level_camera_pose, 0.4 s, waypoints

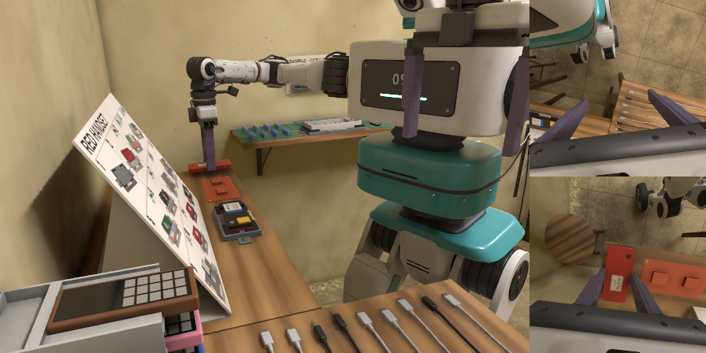R -170 330 1044, 0 100 0, 27 0 -96, 53. L 259 139 520, 0 100 0, 62 0 -78, 128. Base. Camera 358, -1 34 94, 100 4 0
R458582511500600500527500404053 L565535380500600500562500422128 B500500500

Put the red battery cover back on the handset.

R458579508500600500514500401043
